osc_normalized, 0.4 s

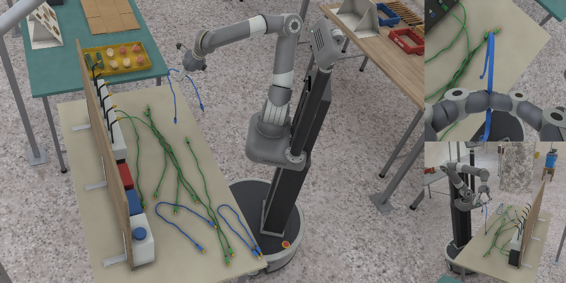R 514 -65 1195, 36 -25 -90, -37 -92 10, 0, tips 0 -18 156, 30 95 176, 0 0 159, -30 95 177. Base. Camera 231 1498 2454, 5 -68 -73, -98 -17 9

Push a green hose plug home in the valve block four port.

[-0.150, -0.115, -0.040, 0.001, -0.001, -0.458, 1.00, 0.000, 0.000, 0.000, 0.000, 0.000, 0.000, 0.000, 0.000, 0.000, 0.000, 0.000, 0.000, 0.000, 0.000, 0.000]
